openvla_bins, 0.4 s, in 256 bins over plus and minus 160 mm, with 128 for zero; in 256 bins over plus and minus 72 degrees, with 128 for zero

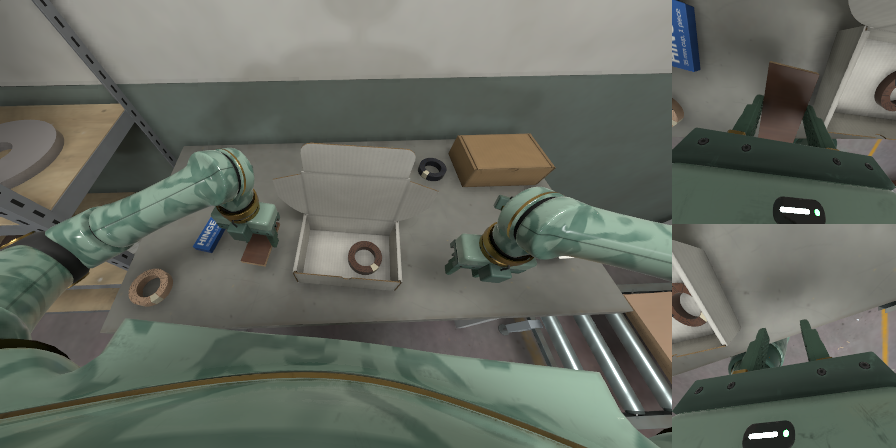R 265 96 473, 1 47 88, 99 9 -6, 44. L -172 35 522, 0 51 86, 98 15 -9, 54. Base. Head 6 59. Camera 584, 0 -51 -86

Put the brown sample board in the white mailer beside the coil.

128 128 128 128 128 128 103 213 127 137 128 125 122 114 128 128 128 128 128
